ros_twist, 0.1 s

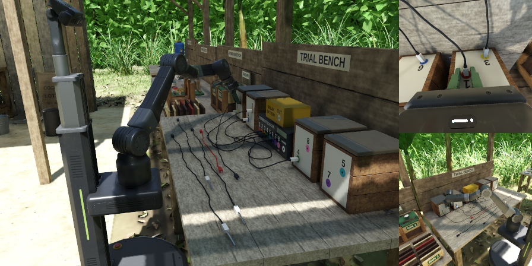R 656 469 124, 42 0 -91, -1 100 0, 23. Base. Camera 153 -1291 512, 15 94 -30, 99 -16 -3

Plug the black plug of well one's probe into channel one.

twist: {linear: {x: -0.015, y: 0.001, z: 0.023}, angular: {x: 0.00, y: 0.00, z: 0.00}}
gripper: {position: 0.023}
cmd_vel: {linear: {x: 0.000, y: 0.000}, angular: {z: 0.00}}
